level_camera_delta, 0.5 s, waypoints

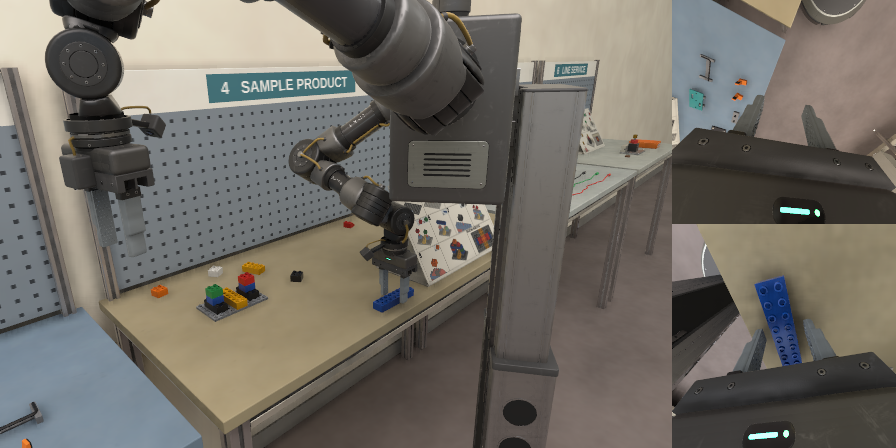R 135 552 1044, 0 100 0, -68 0 73, 54. L -275 195 527, 0 100 0, 83 0 -56, 54. Base. Camera 575, -1 32 95, 100 3 0

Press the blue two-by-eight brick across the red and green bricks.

R500502499499500501447 L500500499 B500500500
